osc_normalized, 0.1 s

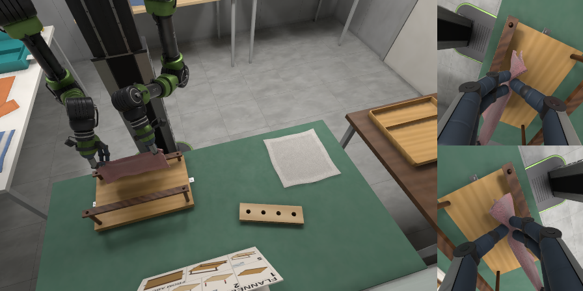R 391 -119 1005, -9 0 -100, -95 30 8, 2, tips 0 -11 146, 12 7 147, -12 9 147. L 389 73 1005, -8 0 -100, 95 31 -8, 0, tips 0 8 145, 12 -7 147, -12 -8 146. Base. Camera 1002 215 1773, -59 12 -80, 25 97 -4

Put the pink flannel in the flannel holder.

[0.006, 0.001, -0.083, 0.001, -0.051, 0.000, 1.00, 0.000, 0.000, 0.000, 0.000, 0.000, 0.000, 0.000, 0.000, 0.000, 0.009, 0.000, -0.082, 0.004, -0.046, -0.005, 1.00, 0.000, 0.000, 0.000, 0.000, 0.000, 0.000, 0.000, 0.000, 0.000, 0.000, 0.000, 0.000]
